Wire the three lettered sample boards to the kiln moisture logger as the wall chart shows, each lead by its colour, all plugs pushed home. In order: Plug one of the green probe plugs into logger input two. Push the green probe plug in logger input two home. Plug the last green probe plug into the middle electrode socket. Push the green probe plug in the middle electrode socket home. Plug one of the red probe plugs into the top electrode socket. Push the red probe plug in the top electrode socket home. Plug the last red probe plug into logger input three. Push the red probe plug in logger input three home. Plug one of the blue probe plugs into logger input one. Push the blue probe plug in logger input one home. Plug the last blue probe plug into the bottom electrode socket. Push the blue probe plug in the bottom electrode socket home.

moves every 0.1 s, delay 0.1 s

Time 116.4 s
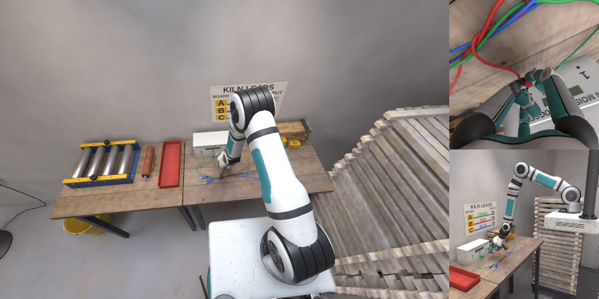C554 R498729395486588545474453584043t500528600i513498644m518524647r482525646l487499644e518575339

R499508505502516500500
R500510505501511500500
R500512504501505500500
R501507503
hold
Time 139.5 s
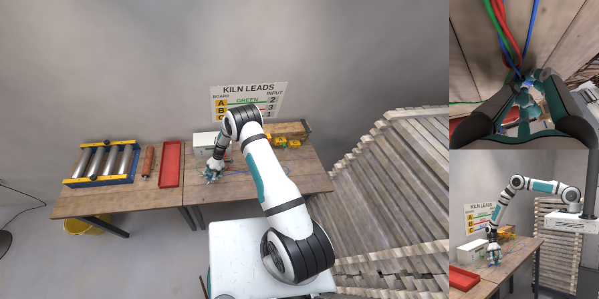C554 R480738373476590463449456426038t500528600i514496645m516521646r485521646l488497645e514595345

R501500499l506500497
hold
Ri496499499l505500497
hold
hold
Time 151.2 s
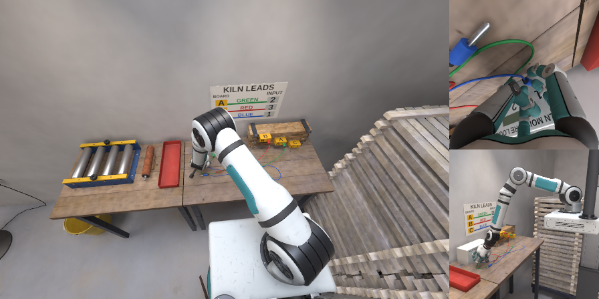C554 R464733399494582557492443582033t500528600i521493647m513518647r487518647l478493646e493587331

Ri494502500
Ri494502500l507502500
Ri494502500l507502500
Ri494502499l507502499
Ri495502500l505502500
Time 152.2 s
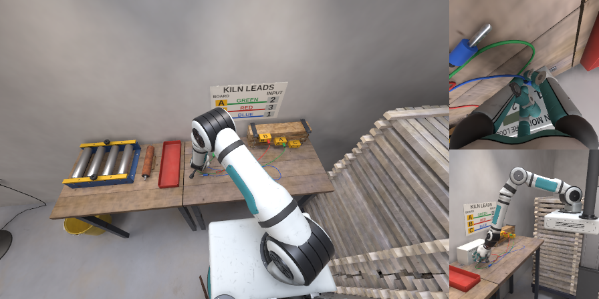C554 R464733399494582557492443581033t500528600i511497648m513518647r487518647l492497648e493587331

R501499500l507503495
R501499501l503502497
R501499503l501501498
R500499505l501501498
R500498506
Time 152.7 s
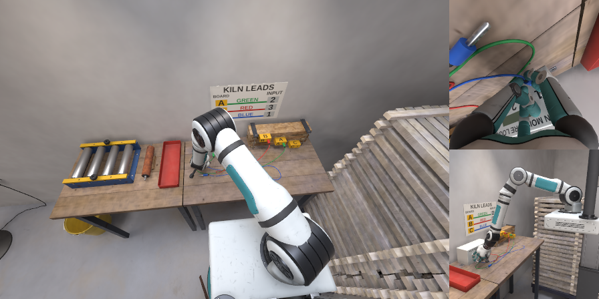C554 R464733400494582557492443581033t500528600i511496648m513518647r487518647l491497647e493588332

R501497506i495502498l503502497
R501497506i493504497l504503497
R500497507i490506495l506505497
R500498508i490509494l506507498
R500498509i490512493l505508499
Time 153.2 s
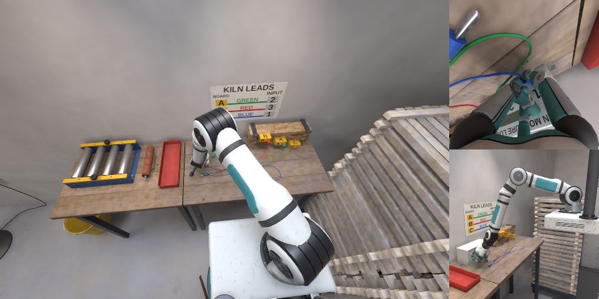C554 R464732403494582557491443582033t500528600i509494648m513518647r487518647l491495647e494588333

R499499511i489514491l504510498
R499499512l505513497
hold
hold
hold
R501497501
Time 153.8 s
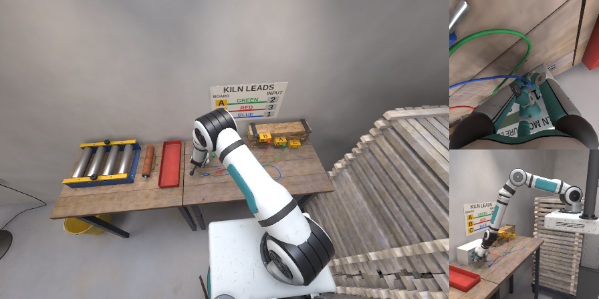C554 R464733404494582556491443582033t500528600i509499647m513518647r487518647l491499649e494589333

R501497497
R501498497
Ri496492499l497491501
Ri496490499l497487501
Ri495490499l497487501
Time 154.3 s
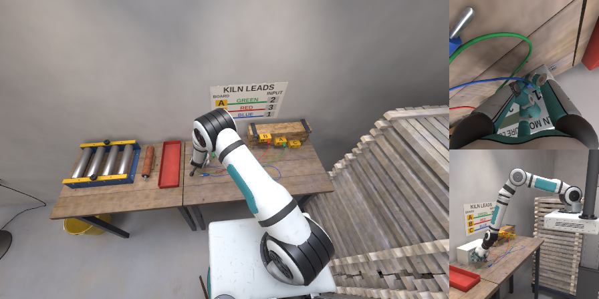C554 R464733403494582557492443582033t500528600i509502647m513518647r487518647l490501649e494589332

Ri494491498l500493499
Ri493494497l503504498
Ri504492500m502503500r498503500l492503501
Ri505493500l492503501
Ri506496500l492502500
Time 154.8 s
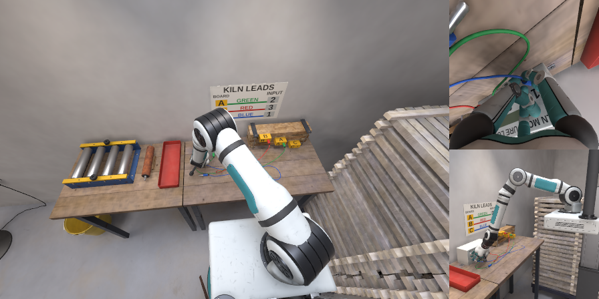C554 R463732403494582557492442581034t500528600i509493647m514519647r486519647l488493648e494589332

Ri507503500l495501499
Ri505505500l499501498
Ri503505500l501500498
Rl502500499
hold
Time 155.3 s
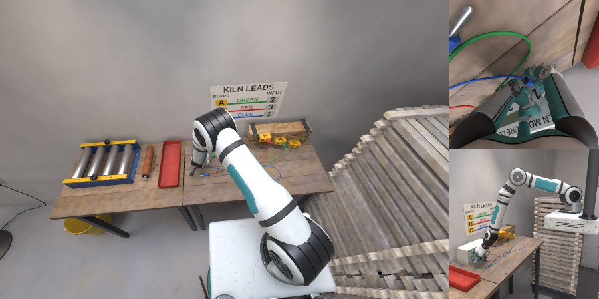C554 R464733403494582557492442581037t500528600i517493647m515521647r485521647l481494647e494589332

hold
hold
R502492492
R503486485500499500500
R504484483499495500500
R505487484498490500500
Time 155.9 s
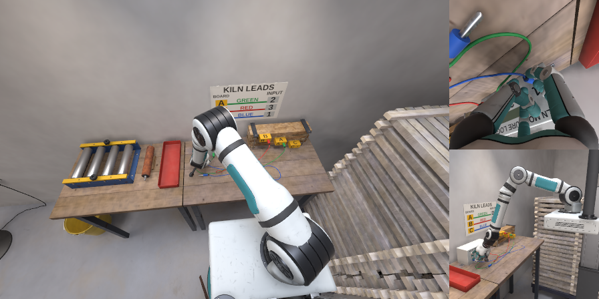C554 R464730400493582557491443581037t500528600i517494647m515521647r485521647l483494647e494585331

R505490487498486499500
R505493489498484499500
R505494490497483499500
R505495492497482498500
R504496492498482498500
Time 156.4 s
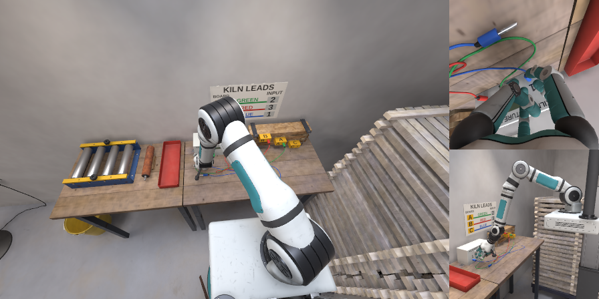C554 R466725393481584550469446579037t500528600i517494647m515521647r485521647l483494647e499577330

R505496492498483498500
R504496492499482498500
R505497492499482497500
R505497492499482497500
R505497493500482498500
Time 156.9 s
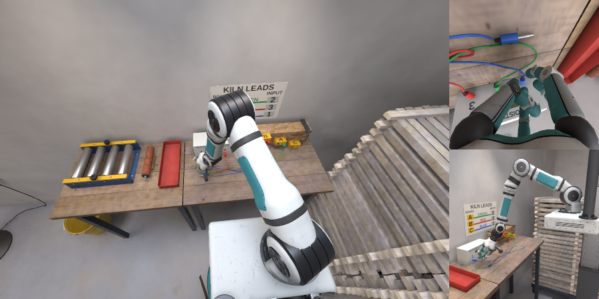C554 R467724389470587539442451565038t500528600i517494647m515521647r485521647l483494647e504574332

R504497492500482499500
R505498492500482499500
R505498492500482499500
R505498492499482500500
R506499492499482500500
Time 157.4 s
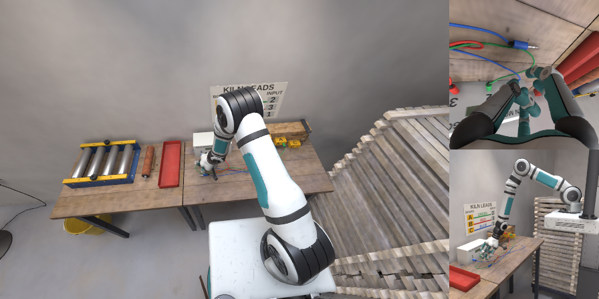C554 R469723385461588528423453542038t500528600i517494647m515521647r485521647l483494647e510573334

R506499492499482500500
R506499492498482500500
R505499491497482499500
R506499490497483499500
R506499491497484498500
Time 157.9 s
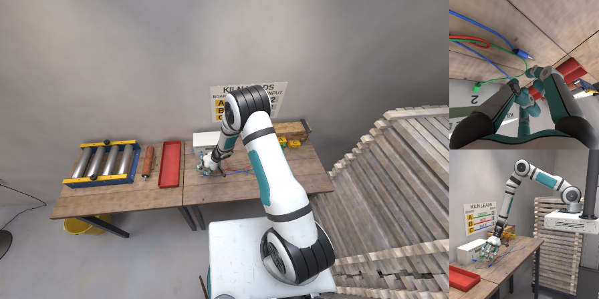C554 R471723380455589510413454516037t500528600i517494647m515521647r485521647l483494647e514573336

R505499494498489499500
R503499497
hold
hold
hold
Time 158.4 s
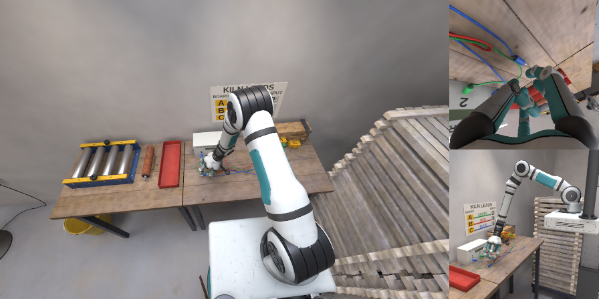C554 R473723378456590501410456503038t500528600i517494647m515521647r485521647l483494647e516574337

hold
R494503498501499500500
R486509497501497500500
R479514495500494499500
R476517494500492499500
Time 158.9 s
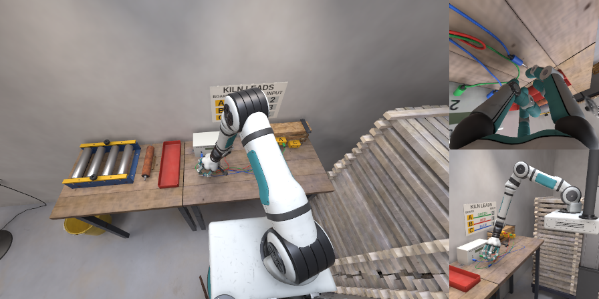C554 R469726377456590500410456500038t500528600i517494647m515521647r485521647l483494647e514576338

R481520496500493500500
R489522497500495501500
R496519498
R500513499
R504505502
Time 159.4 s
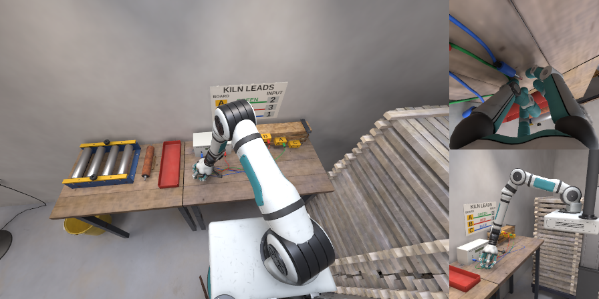C554 R461737375456590495411456491038t500528600i517494647m515521647r485521647l483494647e507587340

R507501504
R510500503i501498500
R512500501i501496500l498498501
R513500501i502494500l497496501
R513500500i503493501l496495502
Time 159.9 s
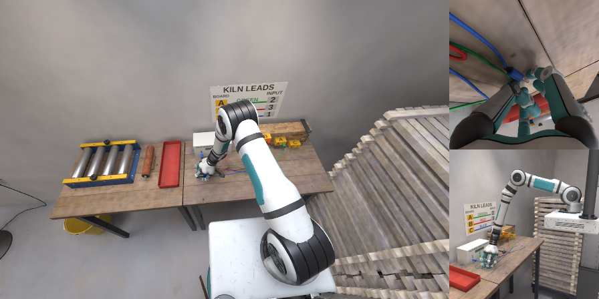C554 R465737377456590496411456491037t500528600i517495646m515521647r485521647l484496646e509588341

R513500500i503493502l496494502
R513500500i504495503l496493502
R513501500
R512501499
R508502499
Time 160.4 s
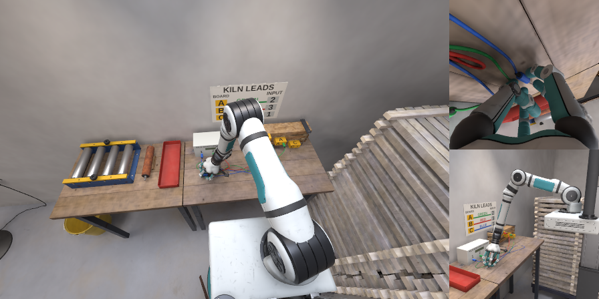C554 R471737378456590496411456491038t500528600i518493646m515521647r485521647l481494647e513587343

hold
hold
Ri499502500l502502500
Ri498502500l504502500
Ri497502500l505503500
Rl504500500
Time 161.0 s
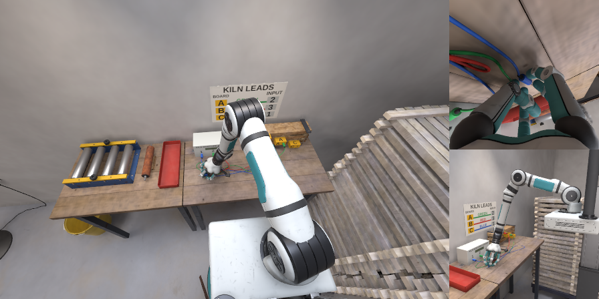C554 R472737378456590496411456492037t500528600i517496646m515521647r485521647l484496646e514587343

R501500498i499498501l501498501
Ri501495501l498495501
hold
hold
R502501499
hold
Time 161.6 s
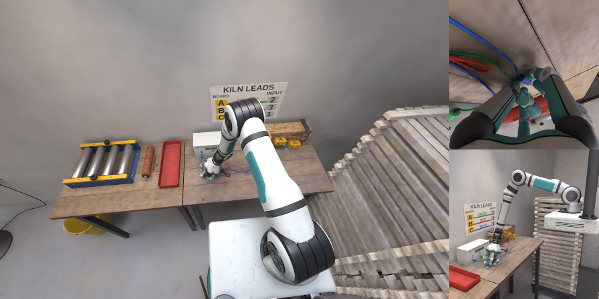C554 R472737378456590496411456491038t500528600i515495646m515521647r485521647l485496646e514587343

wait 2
Ri488504494l513504493
Ri487504492l514504492
Ri489503493l512503493
Ri490500494
R501499499l510500494
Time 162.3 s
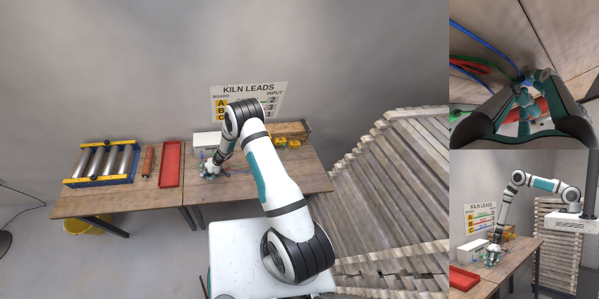C554 R472738378456590496411456492037t500528600i513498645m515521647r485521647l488498645e514588343

Ri490500495
hold
hold
hold
R501495499
R501490499
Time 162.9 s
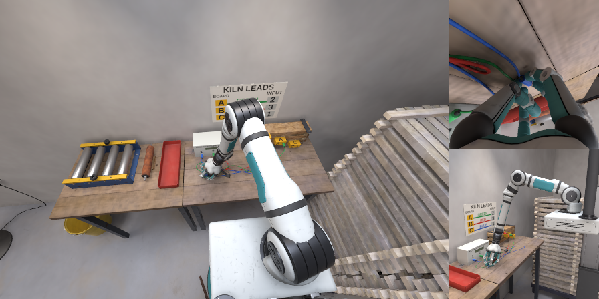C554 R472738378456590496411456492038t500528600i513498645m515521647r485521647l488498644e514588343

R502485499
R504481500
R505481500
R506483500
R504490500
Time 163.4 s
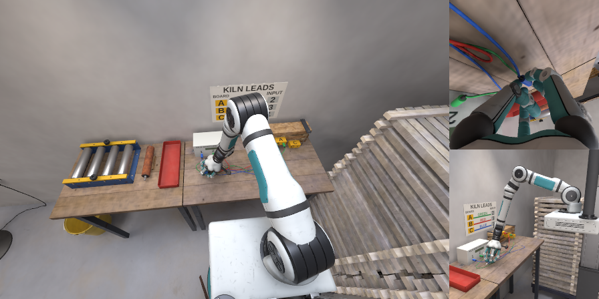C554 R473730378456590496411456492037t500528600i513497645m515521647r485521647l488498644e516581341

R502496499
hold
hold
Ri492501499m503504500r498504500l509501497
Ri486503492l514503491
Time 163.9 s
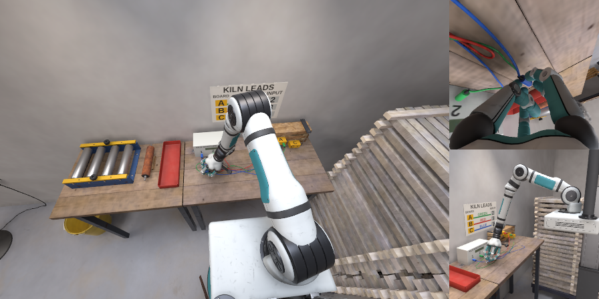C554 R474728378456590496411456492038t500528600i514497645m515521647r484521647l488498644e516579340

Rr498503500
Ri485503490l513502491
Ri486501491l512500493
Rl512499493
hold
